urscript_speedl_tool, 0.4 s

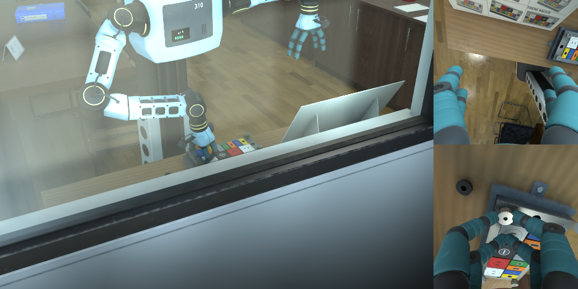R -62 906 1446, 12 99 12, -68 -1 73, 13, tips 18 -15 130, 19 14 131, -19 5 130, -19 -5 129. L 304 628 1722, 0 100 0, -81 0 -59, 112, tips 19 66 131, 19 -66 131, -19 -66 131, -19 66 131. Base. Camera 966, -1 51 86, 100 3 0

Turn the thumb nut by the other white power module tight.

speedl(in_tool([0.000, -0.008, 0.000, 0.11, 0.00, 0.55]), a=5) # right
rq_move(255) # right
set_thumb([0.000, 0.000, 0.000]) # right
set_index([0.000, 0.000, 0.000]) # right
set_middle([0.000, 0.000, 0.000]) # right
set_ring([0.000, 0.000, 0.000]) # right
speedl(in_tool([0.000, 0.000, 0.000, 0.00, 0.00, 0.00]), a=5) # left
rq_move(0) # left
set_thumb([0.000, 0.000, 0.000]) # left
set_index([0.000, 0.000, 0.000]) # left
set_middle([0.000, 0.000, 0.000]) # left
set_ring([0.000, 0.000, 0.000]) # left
set_base([0.000, 0.000, 0.000])
